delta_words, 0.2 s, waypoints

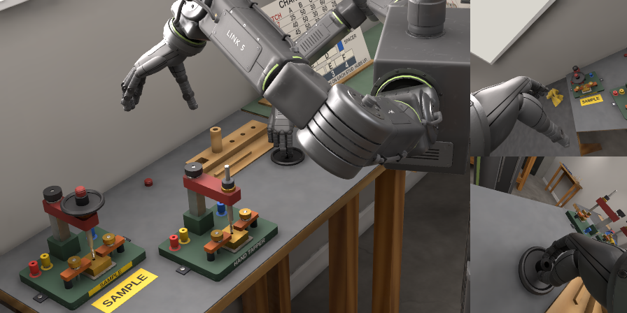R 67 988 1729, 0 100 0, -13 0 -99, 22, tips 13 21 104, 20 56 106, 5 56 106, -8 34 56, -18 33 50. L -151 538 1119, 0 100 0, 97 0 -26, 81, tips 13 10 103, 18 -89 104, 3 -90 105, -11 -90 102, -24 -88 86. Base. Camera 1010, -3 50 87, 100 7 0

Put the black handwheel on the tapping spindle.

R right 0 close 16t500503499i500498500m500496500r500500500l500500500 L right 0 B500500500
